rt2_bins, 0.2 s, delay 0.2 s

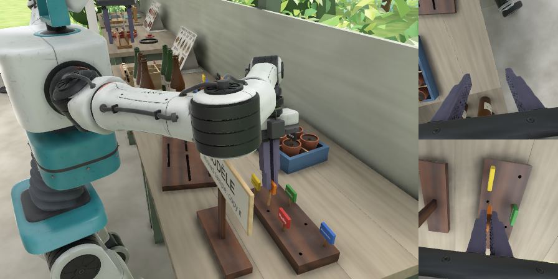R 381 -404 110, -5 -20 -98, 96 -26 0, 7. L 340 350 323, 0 0 -100, -93 37 0, 65. Base. Camera -71 -824 563, 49 73 -49, 82 -57 -2

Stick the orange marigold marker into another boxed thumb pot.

0 154 152 135 127 128 132 255 128 128 128 128 128 128 126 128 128 128
